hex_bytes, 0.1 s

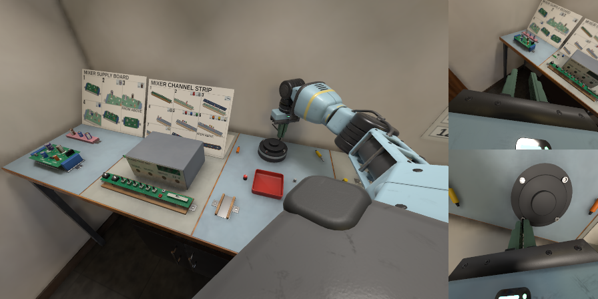R 256 451 645, 1 100 0, -98 1 -21, 4. L -566 272 44, -29 41 86, 95 0 31, 25. Base. Head -40 40. Camera 535, 0 64 77, 100 0 0

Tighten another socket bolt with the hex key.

8008007EE7FF7FD636FF4800800800800800800C4C800800800800800
